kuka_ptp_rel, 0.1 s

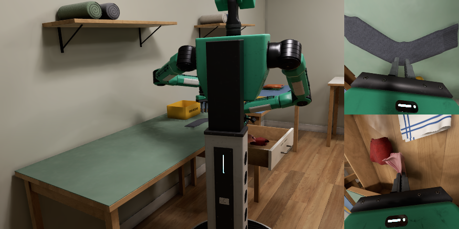R joints 52 11 -98 90 27 -81 13, 503 33 757, 40 -8 -91, -89 18 -41, 2. L joints 62 48 -78 83 72 -79 81, 631 351 874, 0 1 -100, -73 69 1, 16. Torso joints 735. Base. Camera -1440 -328 1387, 88 40 -24, 40 -91 -6

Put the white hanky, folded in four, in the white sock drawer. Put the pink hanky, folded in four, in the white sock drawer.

R: PTP_REL {A1 -1.50, A2 -0.54, A3 -1.23, A4 -0.12, A5 -2.76, A6 -0.30, A7 1.90}
R: GRIP(5.5)
L: PTP_REL {A1 0.03, A2 0.00, A3 0.32, A4 -0.94, A5 0.28, A6 -0.05, A7 0.33}
